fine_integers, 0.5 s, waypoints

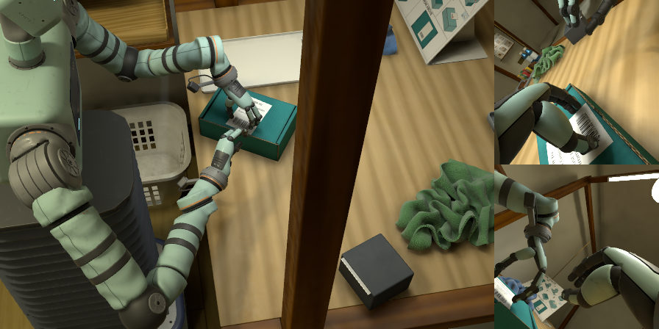R 434 -20 957, 61 67 -42, 24 35 91, 13, tips 13 26 105, 18 52 105, 3 53 105. L 457 100 889, 0 1 -100, -75 66 0, 49, tips 13 -9 104, 18 -70 105, 4 -71 106. Base. Camera 309 -953 2082, 9 60 -79, 99 -17 -1
43414,-2000,95723,7766,22093,13757,1337,1299,2641,10463,1785,5206,10512,288,5270,10509,45653,10024,88897,-12907,28613,86,4883,1267,-896,10438,1773,-7003,10538,405,-7074,10564,0,0,0

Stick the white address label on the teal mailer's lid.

43377,-1979,95688,7761,22096,13746,1424,1296,2646,10466,1720,5190,10517,243,5229,10502,45242,9665,87132,-12924,28633,57,4885,1317,-907,10443,1791,-6968,10505,334,-6952,10552,20,20,-4
